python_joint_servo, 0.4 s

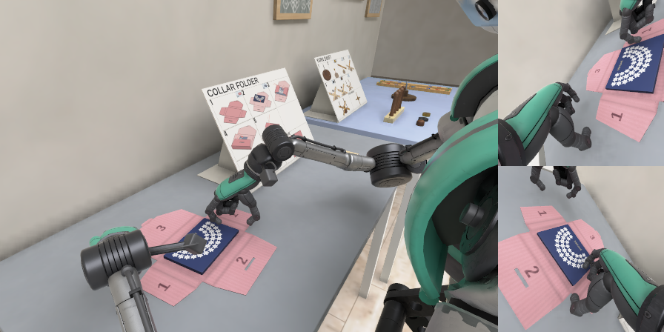R joints 46 21 -50 106 30 -82 25, 489 13 849, -5 -4 -100, 85 52 -6, 38, tips 15 10 115, 15 82 114, 6 44 75, -10 40 66, -21 39 60. L joints 17 46 -10 111 53 -55 -12, 546 251 863, 27 -4 -96, -82 52 -25, 38, tips 15 -11 114, 15 -83 115, 6 -44 74, -10 -40 66, -21 -39 60. Torso joints 235. Base. Camera 134 456 1289, 51 -73 -46, -81 -58 1
right.servo_j([0.809, 0.362, -0.881, 1.855, 0.529, -1.436, 0.439])
right.gripper.move(0.038)
right.move_thumb(0.015, 0.010, 0.115)
right.move_index(0.015, 0.082, 0.114)
right.move_middle(0.006, 0.044, 0.075)
right.move_ring(-0.010, 0.040, 0.066)
right.move_little(-0.021, 0.039, 0.060)
left.servo_j([0.303, 0.803, -0.175, 1.930, 0.923, -0.954, -0.217])
left.gripper.move(0.038)
left.move_thumb(0.015, -0.011, 0.114)
left.move_index(0.015, -0.083, 0.115)
left.move_middle(0.006, -0.044, 0.074)
left.move_ring(-0.010, -0.040, 0.066)
left.move_little(-0.021, -0.039, 0.060)
torso.move(0.235)
base.move(0.000, 0.000, 0.000)

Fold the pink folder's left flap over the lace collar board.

right.servo_j([0.793, 0.367, -0.888, 1.840, 0.532, -1.411, 0.422])
right.gripper.move(0.037)
right.move_thumb(0.015, 0.011, 0.114)
right.move_index(0.014, 0.083, 0.115)
left.servo_j([0.313, 0.756, -0.219, 1.899, 0.850, -0.924, -0.195])
left.move_thumb(0.014, -0.011, 0.113)
left.move_little(-0.021, -0.040, 0.059)
